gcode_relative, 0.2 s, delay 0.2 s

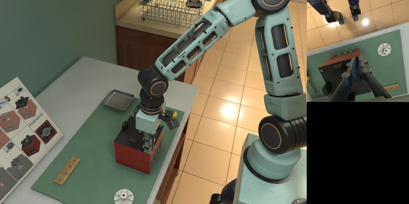R 404 65 164, 0 0 -100, 1 100 0, 8. Base. Camera 223 575 855, 24 -70 -67, -93 -36 5

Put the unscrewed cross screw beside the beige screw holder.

G91 G1 X0.0 Y0.0 Z0.0 A0.3 B-0.2 C25.2 S0.0
